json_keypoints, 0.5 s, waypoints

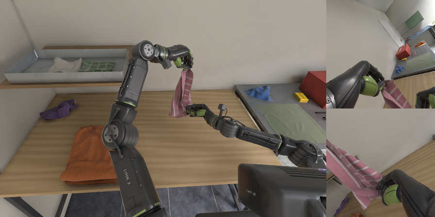R 607 59 205, 31 92 -24, 95 -32 -1, 0, tips 16 49 119, 22 55 124, 4 54 122, -12 55 122, -28 57 109. L 623 80 435, 27 -49 -83, -40 72 -56, 0, tips 17 -46 121, 19 -59 126, 4 -54 124, -13 -50 122, -28 -53 109. Base. Camera -46 230 777, 76 -6 -65, -6 -100 1
{"right": {"points": [569.0, -51.5, 233.4, 597.1, 61.9, 204.6, 616.0, 55.5, 204.5], "thumb": [15.5, 48.9, 118.9], "index": [21.9, 55.4, 123.8], "middle": [3.9, 54.1, 122.4], "ring": [-12.4, 54.9, 121.9], "little": [-27.7, 56.8, 108.9]}, "left": {"points": [590.8, 139.6, 534.2, 619.5, 87.6, 429.4, 627.4, 73.1, 440.7], "thumb": [16.6, -45.8, 121.3], "index": [18.8, -59.3, 125.9], "middle": [3.5, -53.7, 123.8], "ring": [-12.6, -50.1, 121.8], "little": [-27.9, -52.9, 108.8]}, "base": [0.0, 0.0, 0.000]}

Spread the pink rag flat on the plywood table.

{"right": {"points": [569.0, -51.3, 233.6, 597.0, 62.2, 204.7, 615.9, 55.8, 204.6], "thumb": [18.3, 64.5, 111.7], "index": [20.0, 40.5, 118.3], "middle": [4.9, 49.9, 121.6], "ring": [-12.4, 51.8, 121.9], "little": [-27.8, 53.4, 108.9]}, "left": {"points": [590.7, 139.6, 534.6, 619.3, 87.6, 429.9, 627.3, 73.1, 441.1], "thumb": [18.4, -65.4, 111.0], "index": [19.5, -40.2, 118.4], "middle": [4.2, -48.0, 120.9]}, "base": [0.1, 0.0, 0.000]}
